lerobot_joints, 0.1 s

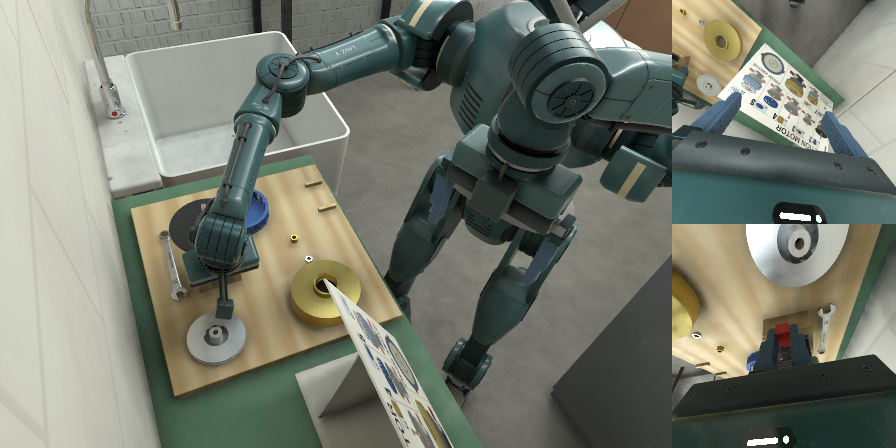R joints 89 18 -104 52 87 -97 148, 574 -234 89, -16 -34 -93, 91 -42 -1, 17. L joints 139 22 -118 75 -46 98 -136, 471 134 413, 0 0 -100, 0 100 0, 110. Torso joints 433. Base. Camera 866 233 839, -52 -40 -75, -66 74 6
{"right_j1.pos": 89.2, "right_j2.pos": 18.1, "right_j3.pos": -104.1, "right_j4.pos": 51.9, "right_j5.pos": 87.0, "right_j6.pos": -97.4, "right_j7.pos": 148.4, "right_grip.pos": 15, "left_j1.pos": 139.3, "left_j2.pos": 22.2, "left_j3.pos": -117.6, "left_j4.pos": 74.5, "left_j5.pos": -45.8, "left_j6.pos": 98.0, "left_j7.pos": -135.7, "left_grip.pos": 100, "t1.pos": 433.4, "forward.pos": 0.0, "left.pos": 0.0, "turn_left.pos": 0.0}

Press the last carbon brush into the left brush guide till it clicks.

{"right_j1.pos": 89.5, "right_j2.pos": 19.2, "right_j3.pos": -104.1, "right_j4.pos": 53.4, "right_j5.pos": 86.8, "right_j6.pos": -97.7, "right_j7.pos": 148.8, "right_grip.pos": 0, "left_j1.pos": 139.3, "left_j2.pos": 22.2, "left_j3.pos": -117.6, "left_j4.pos": 74.7, "left_j5.pos": -45.8, "left_j6.pos": 97.9, "left_j7.pos": -135.7, "left_grip.pos": 100, "t1.pos": 433.6, "forward.pos": 0.0, "left.pos": 0.0, "turn_left.pos": 0.0}
